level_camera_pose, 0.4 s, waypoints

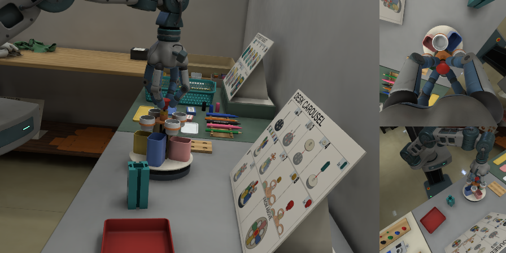R -45 270 974, 0 100 0, -93 0 37, 26, tips 0 -22 157, 22 0 157, 0 23 158, -22 0 157. Camera 470, 3 33 94, 100 -8 0
R489567494500600500407500537026t500500500i500500500m500500500r500500500

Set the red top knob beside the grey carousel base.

R488565495500600500411500546011t500511496i485500493m500482491r517500492
